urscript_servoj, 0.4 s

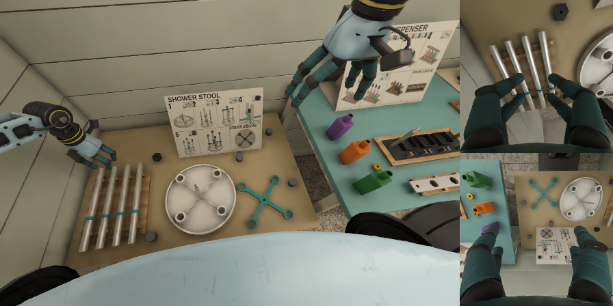R joints 147 62 -119 119 -58 98 143, 368 -243 512, 0 0 -100, 0 100 0, 112, tips 19 -66 131, 19 66 131, -19 66 131, -19 -66 131. L joints 95 65 -119 91 -87 69 -80, 460 389 208, -6 1 -100, -25 -97 1, 36, tips 19 26 131, 19 -26 131, -19 -26 131, -19 26 131. Torso joints 739. Base. Camera 119 -10 750, 49 -8 -87, -15 -99 0
servoj([2.5592, 1.0801, -2.0699, 2.0720, -1.0057, 1.7169, 2.4904]) # right
rq_move(0) # right
set_thumb([0.019, -0.066, 0.131]) # right
set_index([0.019, 0.066, 0.131]) # right
set_middle([-0.019, 0.066, 0.131]) # right
set_ring([-0.019, -0.066, 0.131]) # right
servoj([1.6587, 1.1406, -2.0766, 1.5828, -1.5183, 1.2052, -1.4001]) # left
rq_move(174) # left
set_thumb([0.019, 0.026, 0.131]) # left
set_index([0.019, -0.026, 0.131]) # left
set_middle([-0.019, -0.026, 0.131]) # left
set_ring([-0.019, 0.026, 0.131]) # left
set_torso([0.739])
set_base([0.000, 0.000, 0.0000])

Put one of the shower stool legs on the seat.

servoj([2.5596, 1.0801, -2.0699, 2.0728, -1.0058, 1.7175, 2.4912]) # right
servoj([1.4938, 1.3361, -2.1153, 1.4854, -1.5333, 0.9752, -1.4993]) # left
set_base([0.000, 0.000, 0.0001])
